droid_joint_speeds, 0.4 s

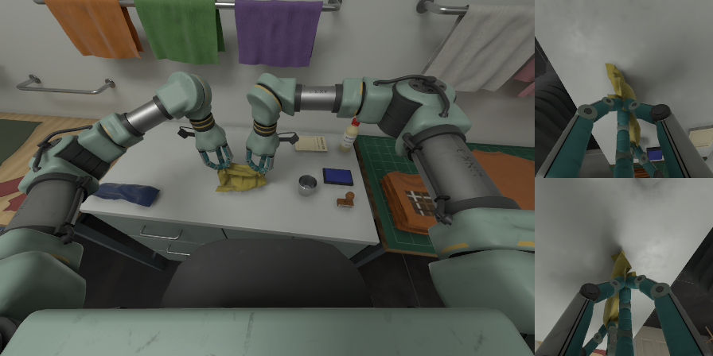R joints 94 13 -95 93 -115 95 72, 490 22 536, 1 10 -99, -93 37 3, 1, tips 0 -6 147, 8 6 147, -8 7 147. L joints 76 34 -68 100 128 -125 -59, 504 150 536, -2 -12 -99, 97 24 -5, 2, tips 0 7 147, 7 -6 147, -8 -6 147. Torso joints 346. Base. Head 0 52. Camera 102 1 973, 62 0 -79, 0 -100 0

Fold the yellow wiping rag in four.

[-0.08, -0.03, -0.05, -0.22, 0.00, -0.07, -0.16, 0.92, 0.000, 0.000, 0.000, 0.000, 0.000, 0.000, 0.000, 0.000, 0.000, -0.10, -0.11, 0.06, -0.25, -0.16, 0.02, -0.20, 0.93, 0.000, 0.000, 0.000, 0.000, 0.000, 0.000, 0.000, 0.000, 0.000, 0.000, 0.000, 0.000, 0.000, 0.00, 0.00]
